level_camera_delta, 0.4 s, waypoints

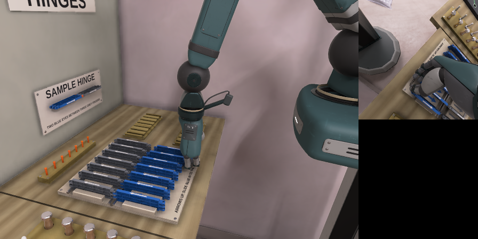R 62 367 572, 16 80 58, -21 60 -77, 18, tips 15 31 124, 24 63 125, 5 64 126. Base. Camera 414, 2 41 91, 100 -4 0

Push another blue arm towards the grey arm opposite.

R490500503500499499499t500500500i500500500m501499499 B500500500
